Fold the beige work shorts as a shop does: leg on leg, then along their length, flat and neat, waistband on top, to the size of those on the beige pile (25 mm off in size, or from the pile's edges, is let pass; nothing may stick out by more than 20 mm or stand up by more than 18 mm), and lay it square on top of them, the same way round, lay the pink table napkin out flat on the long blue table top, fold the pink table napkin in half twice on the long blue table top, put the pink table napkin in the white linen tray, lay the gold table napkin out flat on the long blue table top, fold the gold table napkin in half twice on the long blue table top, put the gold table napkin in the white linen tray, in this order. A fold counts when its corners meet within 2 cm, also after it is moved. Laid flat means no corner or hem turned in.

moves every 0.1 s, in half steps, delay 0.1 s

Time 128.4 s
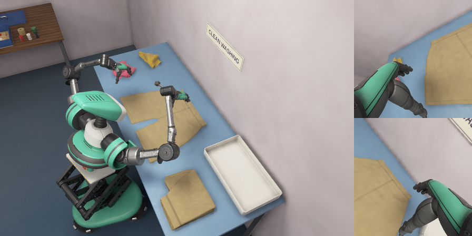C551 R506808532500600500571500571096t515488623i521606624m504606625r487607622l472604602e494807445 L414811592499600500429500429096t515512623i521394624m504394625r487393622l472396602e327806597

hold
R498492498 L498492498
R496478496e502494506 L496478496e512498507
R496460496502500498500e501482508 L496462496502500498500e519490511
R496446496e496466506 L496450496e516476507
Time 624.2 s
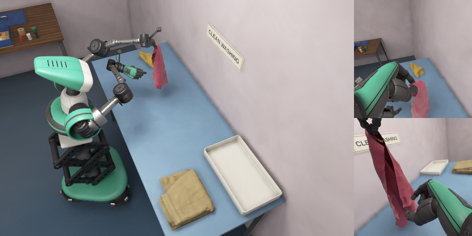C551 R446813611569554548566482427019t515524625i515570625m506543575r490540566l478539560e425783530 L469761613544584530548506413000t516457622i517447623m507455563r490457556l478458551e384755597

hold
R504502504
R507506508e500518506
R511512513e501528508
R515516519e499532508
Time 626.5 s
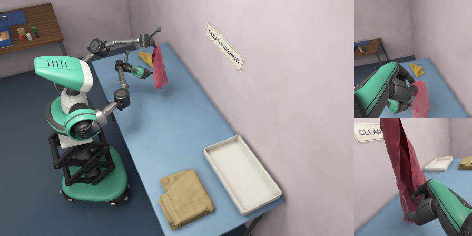C551 R456823623568555548566482427019t515524625i515570625m506543575r490540566l478539560e420802536 L468761612544584530548506413000t516457622i517447623m507455563r490457556l478458551e384754597

Rt500501500i499499501 L486486493e490484497
Rt500505499i500498500m500500499r500500499l501500499 L485486491e490486497
Rt500501500i500499500 L485488491e488484497
Ri500499500 L485488491e488486497
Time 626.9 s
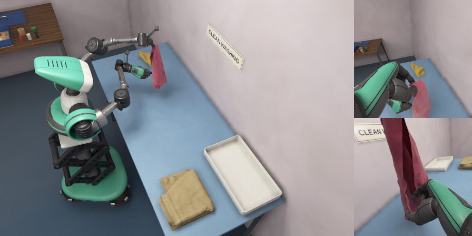C551 R456823623568555548566482427018t515524625i515570626m506543575r490540566l478539560e420802536 L466759611544584530549506413000t516457622i517447623m507455563r490457556l478458551e381751596

L485488491e488484495
Rm500500501 L487488491
Ri500499500 L487488491
L488488493
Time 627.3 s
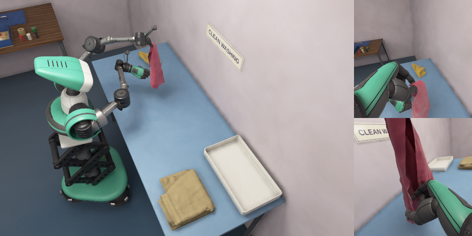C551 R456823623568555548566482427016t515525625i515569626m506543574r490540566l479539559e420802536 L463756609544584530549506413000t516457622i517447623m507455563r490457556l478458551e379748596

L490490495e490488495
L492492495
L494494494
hold
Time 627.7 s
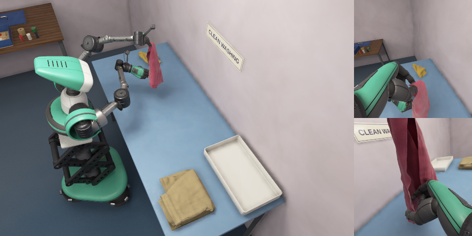C551 R456823623568555548566482427016t515525625i515569626m506543574r490540566l479539559e420802536 L461754608544584530549506413000t516457622i517447623m507455563r490457556l478458551e377746595

hold
hold
hold
hold
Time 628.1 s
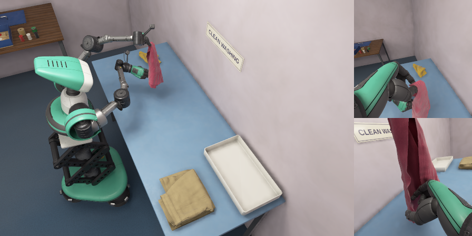C551 R456823623568555548566482427016t515525625i515569626m506543574r490540566l479539559e420802536 L460754607544584530549506413000t516457622i517447623m507455563r490457556l478458551e376746595

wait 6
L496498498
L494498498
L492498497
L490498495e490490499
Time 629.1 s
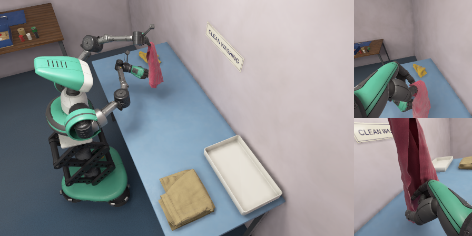C551 R456823623568555548566482427016t515525625i515569626m506543574r490540566l479539559e420802536 L460754607544584530549506413000t516457622i517447623m507455563r490457556l478458551e376746595

L488496495e488488497
L488496495e488490499
L488498495e490492501
L490498495e490492501
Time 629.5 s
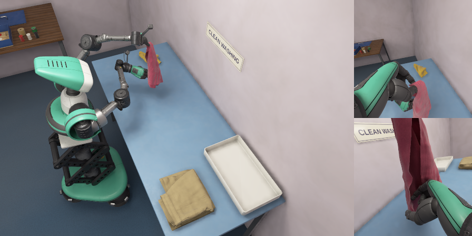C551 R456823623568555548566482427016t515525625i515569626m506543574r490540566l479539559e420802536 L458754606544584530549506413000t516457622i517447623m507455563r490457556l478458551e374744595

L492496495
L494496496
hold
hold
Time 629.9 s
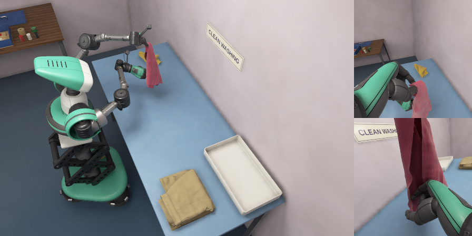C551 R456823623568555548566482427016t515525625i515569626m506543574r490540566l479539559e420802536 L456753605544584530549506413000t516457622i517447623m507455563r490457556l478458551e372743596

hold
hold
hold
hold
hold
